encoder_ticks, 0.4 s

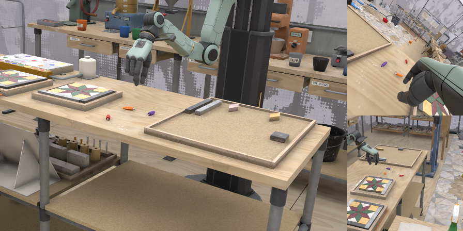R joints 9 8 114 17 -87 -24, 597 -1 96, 3 0 -100, 94 33 3, 16, tips 19 32 149, 20 81 150, 8 52 90, -13 49 80. Torso joints 714. Base. Camera 1836 1290 535, -71 -63 -31, -68 73 8
2146,2141,3347,2238,1060,1780,16,19,32,149,20,81,150,8,52,90,-13,49,80,714,0,0,2048

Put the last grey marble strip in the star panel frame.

2110,2125,3367,2364,983,1611,16,19,32,149,20,81,150,8,52,90,-13,49,80,714,0,0,2048
